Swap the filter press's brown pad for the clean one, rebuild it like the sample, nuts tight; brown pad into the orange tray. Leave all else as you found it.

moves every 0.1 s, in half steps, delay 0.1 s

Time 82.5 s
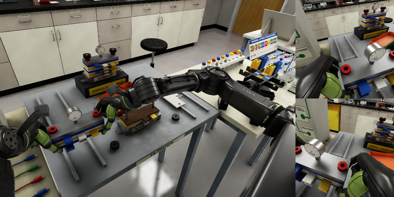C536 R468620367460586470439500579033t515514624i515579625m506545562r490543556l478542551e568590402 L438620346540586531561500421035t514488624i515422625m507455563r490457556l478458551e465604248

R498548494 L498546494t504486499e504512490
R500538496 L500538496
R502526498 L502526498
R504520498e498508498 L502520500
R504514500e498506498 L502514500
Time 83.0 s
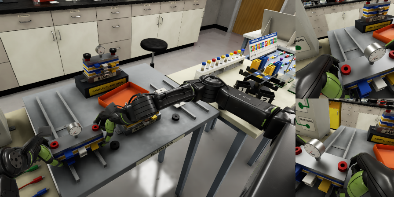C536 R467634366460586470439500579033t515514624i515579625m506545562r490543556l478542551e567598402 L436633345540586531561500421035t515488624i515423625m507455563r490457556l478458551e466608245

R504512500e498508498 L502512500
R504510500e498508498 L502508500
R504504500e498506498 L504504500
Rt500513499e500500500
hold
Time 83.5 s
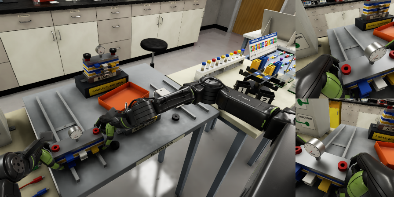C536 R467636366460586470439499579033t515514624i515580625m506545562r490543556l478542551e567599402 L436636345540586531561500421035t515489624i515423625m507455563r490457556l478458551e466609244

R502500500
hold
R504496500
hold
R502496500
hold
R502498500t499511499i501489499 L504502500t502488499i500511498
R502500500t500504500i501495500 Lt501495500i500505500
Rt500499500i500501500 L504500500t500501500i500499500
Rt500497500i500503500 L502498500t500503500i500497500
R502496500t500495500i500505500 L502496502t500505500i500496500
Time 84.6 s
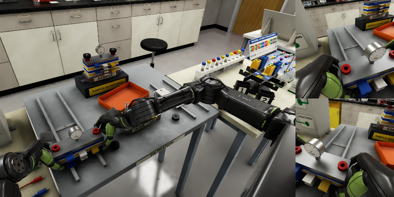C536 R467636366460586470439500579035t515513625i515581625m506545562r490543556l478542551e567599402 L436636345540586531561500421037t515490624i515421625m507455563r490457556l478458551e466610245

R502480500t500486500i500514500m500499504r500499504l500499502 Lt500514500i500484500m500501504r500501504l500501503
R502462500t500482500i500517500m500499506l500498505 L504494500t500522498i500478499m500502507
R504442500t500486500i500513500m500501507r500498507l500499504 Lt500517499i500480499m500502507r500502507l501502506
R506426502i500505500m500500506 Li500489498m500501507l500501503
R506412504t500500499m500500506r500500503l500500502e498448496 Lm500500505r500499503l500500503
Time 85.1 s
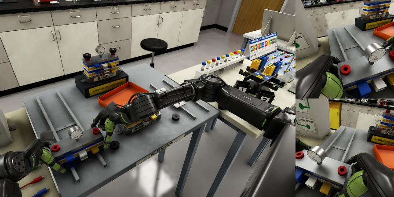C536 R467629366460586469439500579062t515495625i515599625m506544568r490542560l478540555e567596402 L437636345540586531561500421067t515510623i515399625m507457569r490458560l478459554e466609245

R508404506t500501500r500500502e504442498 Lr500500502l500500502
R518410513502500496500r500500502 Lr500500502
R529422521506500492500l501500502 L502496500
R543444533512500488500r500500502 Lm500500501l501500501
R557466542515500481500r500499501 Lr500501501
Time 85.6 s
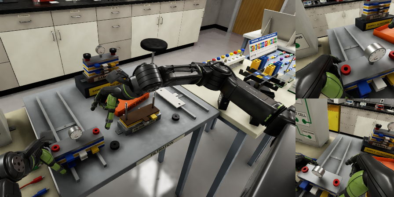C536 R471606369463588471439500579062t515494625i515599626m506544574r490541565l478540557e569582402 L436636345540586531561500421070t515511623i515396624m507457574r490459565l478460558e466609245

R568480552517500477500 Ll500501501
R574490558519500475500l500499501e539472519 Ll500501501
R578494559519500473500e543472519
R578496557519500473500e541476517
R570502552519500475500
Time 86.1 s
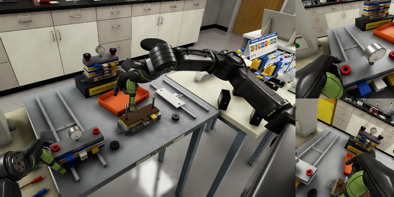C536 R492602385485598489439500579062t515494625i515599626m506544574r490540566l479539559e582573408 L436636345540586531561500421070t515512623i515396624m507457574r490460566l478461559e466609245

R559512544515500479500
R543526533512500486500
R527540519508500490500
R514552510
R506558504
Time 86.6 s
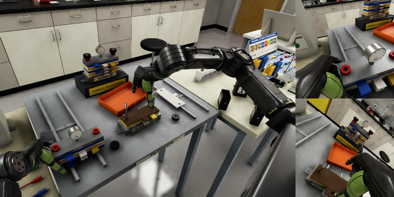C536 R504608395499600500439500579062t515494625i515599626m506544574r490540566l478539560e587574411 L436636345540586531561500421070t515512623i515396624m507457574r490460566l478461559e466609245

R502560500
R502562500e500526506
R502554500
R504540500
R504526498
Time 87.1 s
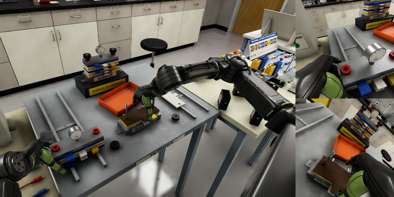C536 R504624395500600500439500579062t515494625i515599626m506544574r490540566l478539560e587581413 L436636345540586531561500421070t515512623i515396624m507457574r490460566l478461559e466609245

R502512500
R502504500
R502500500
hold
hold
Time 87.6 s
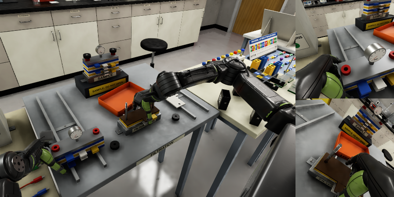C536 R504628395499600500439500579062t515494625i515599626m506544574r490540566l478539560e587584413 L436636345540586531561500421070t515512623i515396624m507457574r490460566l478461559e466609245

hold
hold
hold
L504498502
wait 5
Rt500511500i500489500
R504496502502500498500
Rt500510499i500491499
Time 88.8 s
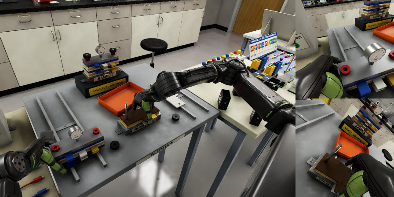C536 R504628395500600500439500579054t515500625i515593626m506544574r490540566l478539560e587584413 L437636345540586531561500421071t515512623i515396624m507457574r490460566l478461559e466609245

Rt500499500i500501500
Rt499505501i500495501m500500498r500501498l500501498
Rt500511502i501489502m500500497r500500497l501500497
Rm500500497l501501497
Rt500514500i501487500m500500497r500500497l501501497
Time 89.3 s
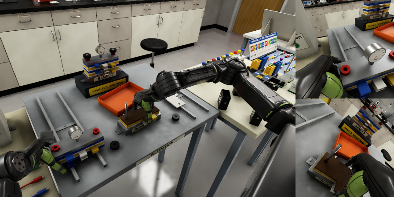C536 R504628395500600501439500579050t516502625i515591626m506544572r490540564l479539557e587583413 L437636345540586531561500421071t515512623i515396624m507457574r490460566l478461559e466609245

Ri500487500m500500497r500500497
Rm500500497l500500498
Rm500500497r500500497l500500498
hold
Rm500500497r500501497l500501498
R504494500
R504484500m500500497l500501498
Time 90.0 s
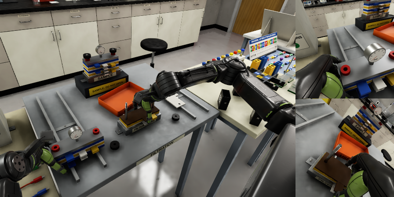C536 R504628395500600501439500579050t515502625i515590626m506544566r490540559l479540553e587583413 L437636345540586531561500421071t515512623i515396624m507457574r490460566l478461559e466609245

R502466500m500501498r499501498
R502452500
R504442500
R504436500r500502499e504466494
R504434502e502464492
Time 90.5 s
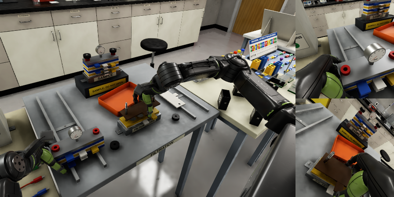C536 R504619395500600501439500579050t516502625i515590626m506545563r490541556l478542551e587579412 L437636345540586531561500421071t515512623i515396624m507457574r490460566l478461559e466609245

R504436502e500468490
R502442500
R504450502
R504464500
R502480500
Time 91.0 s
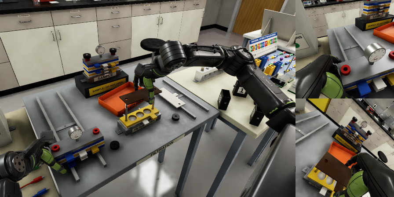C536 R505603395500600501439500579050t515502625i515590626m506545563r490543556l478542551e587571410 L437636345540586531561500421071t515512623i515396624m507457574r490460566l478461559e466610245

hold
hold
hold
hold
hold
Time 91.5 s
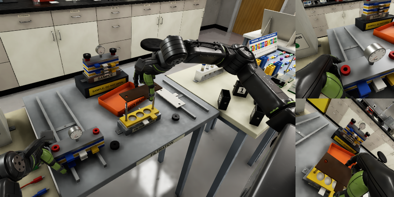C536 R504600395500600501439500579050t515502625i515590626m506545563r490543556l478542551e587570409 L437636345540586531561500421071t515512623i515396624m507457574r490460566l478461559e466610245

hold
hold
R504498502
hold
R500498506
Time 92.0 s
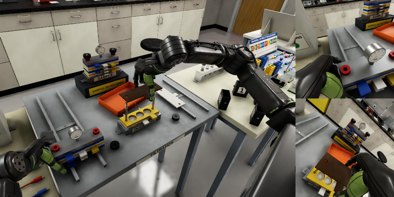C536 R505601395500600501439500579050t515502625i515590626m506545563r490543556l478542551e587570409 L437636345540586531561500421071t515512623i515396624m507457574r490460566l478461559e466610245

R493500516500498502500
R483504537500494500500
R470506563500492500500
R461512579500490500500
R457520585500490500500e484518499
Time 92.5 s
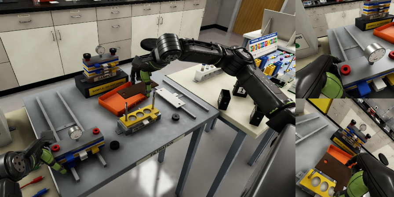C536 R499602406500600500435500576050t515502625i515590626m506545563r490543556l478542551e586574410 L437636345540586531562500421071t515512623i515396624m507457574r490460566l478461559e466610245

R455526586500490502500e482520497
R457534583500488502500e474526495
R461544579502488502500
R464550569502490502500
R474556553
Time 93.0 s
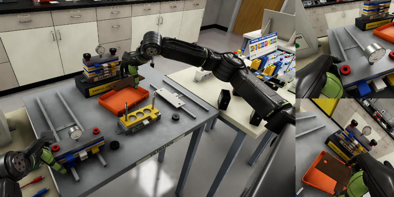C536 R487612428501600500428500569050t515502625i515590626m506545563r490543556l478542551e579581408 L437636345540586531561500421071t515512623i515396624m507457574r490460566l478461559e466609245

R487562528500496502500
R496556512
R500540504
R502522500
R504508498
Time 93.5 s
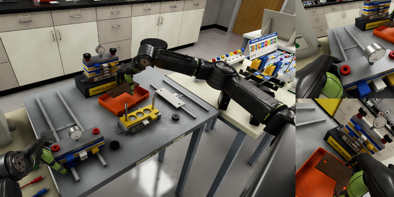C536 R483626434500600500426500567050t515502625i515590626m506545563r490543556l478542551e577588409 L437636345540586531561500421071t515512623i515396624m507457574r490460566l478461559e466609245

hold
R502498500
hold
hold
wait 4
R504502500
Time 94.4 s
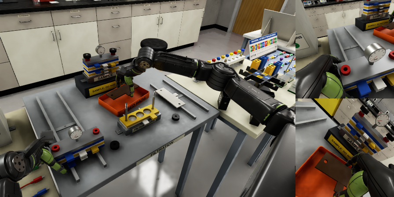C536 R483627434500600500426500567050t515502625i515590626m506545563r490543556l478542551e578588409 L437636345540586531561500421071t515512623i515396624m507457574r490460566l478461559e466609245

R504510500
R502522500
R502530500
R504530500e502510502
R504524500
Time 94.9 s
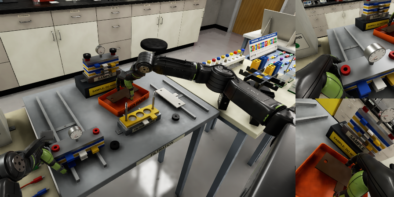C536 R483633434500600500426500567050t515502625i515590626m506545563r490543556l478542551e578591409 L437636345540586531561500421071t515512623i515396624m507457574r490460566l478461559e466609245

R502516500
R502516500
R502508500t499513500
R502504498
hold
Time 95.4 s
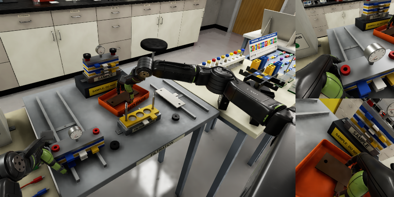C536 R483637434500600500426500567050t515502625i515590626m506545563r490543556l478542551e578593409 L437636345540586531561500421071t515512623i515396624m507457574r490460566l478461559e466609245

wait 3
Rt500507500i501493500
R504500500t500501500i500499500
Rt500498500i500502500
Rt500496500i500504500
hold
hold
Ri500502500
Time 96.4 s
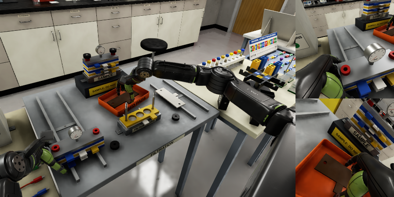C536 R483637434500600500426500567056t514498624i515594626m506545563r490543556l478542551e578593410 L437636345540586531561500421071t515512623i515396624m507457574r490460566l478461559e466609245

R502498500
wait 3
R502494500
R502480500
R504454500t500499500m500500502r500499501l500499501
R512442502502496500500i500501500m500499505r500499502l500499504
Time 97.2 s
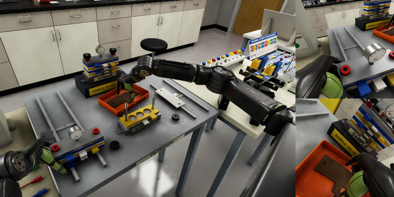C536 R483634434500600500426500567058t514498624i515595626m506545563r490543556l478542551e578592409 L437636345540586531561500421071t515512623i515396624m507457574r490460566l478461559e466609245

R528450509502486500500t501499500m500498507r500498506l500499503
R545468517500476500500t501499500i501502500m500499508r500499504l501499506
R557484524498468500500r500497504
R561494524498464500500i500501500m500500504r500498503l501499504
R563500522500462500500m500500502r500499503l500500502e559508524
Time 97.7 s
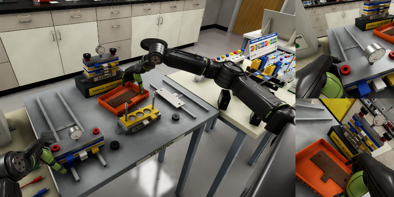C536 R495625439500600500412500548060t515496624i515598626m506543573r490539562l479539558e591590415 L437636345540586531561500421071t515512623i515396624m507457574r490460566l478461559e466609245

R561500518500462500500r500500502
R559498516500464500500r500500502l500500501
R558500514498464500500r500500502
R558498512498464500500r500501501
R556498510500464500500r500501501
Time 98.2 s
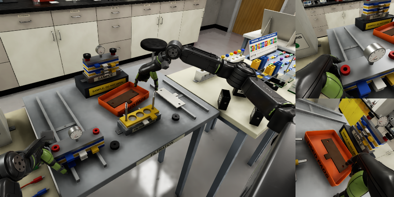C536 R509625443499600500402499518060t515496624i515598626m506543574r490539565l478539560e603592419 L437636345540586531561500421071t515512623i515396624m507457574r490460566l478461559e466609245

R554498508500462500500
R552498506500462500500
R552498502500464498500
R552498500500464498500
R550496498500462500500
